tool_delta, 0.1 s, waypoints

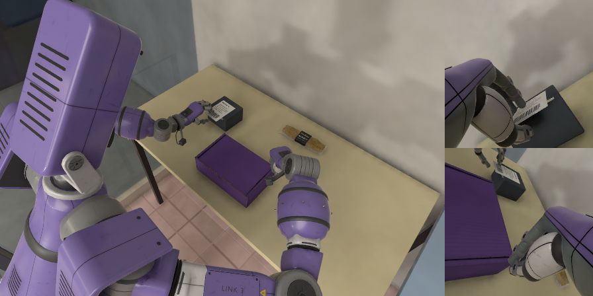R 164 748 514, 5 99 11, -19 -10 98, 0, tips 14 42 125, 21 52 126, 4 57 126, -12 51 122. L -72 808 836, 51 70 49, -51 71 -48, 26, tips 15 -26 124, 21 -67 125, 4 -68 126, -13 -68 121. Base. Camera 893, -1 77 63, 100 2 0

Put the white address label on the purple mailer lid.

R500499500500500501500t501504499i500498499m500497499r500500500 L500487521503500500492t500495500i500504500m500505500r500504500 B499500500
